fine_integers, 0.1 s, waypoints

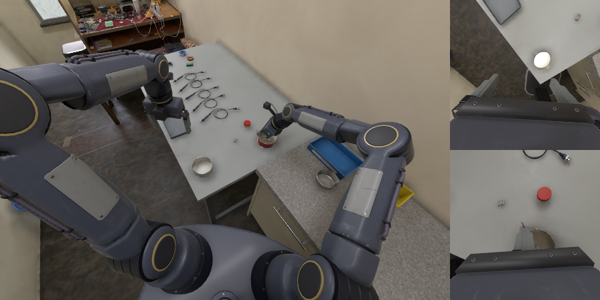R 640 -37 39, 20 47 -86, 92 -40 -1, 0. L 429 282 238, 0 0 -100, 0 -100 0, 110. Camera 44 14 710, 57 11 -82, 20 -98 0
63961,-3702,3932,-23176,-15201,-6339,0,42916,28220,23814,-31411,7,35,11000

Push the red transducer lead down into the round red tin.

64935,-4290,4104,-27540,-10878,-5067,41,42934,28179,23829,-31413,12,14,11000
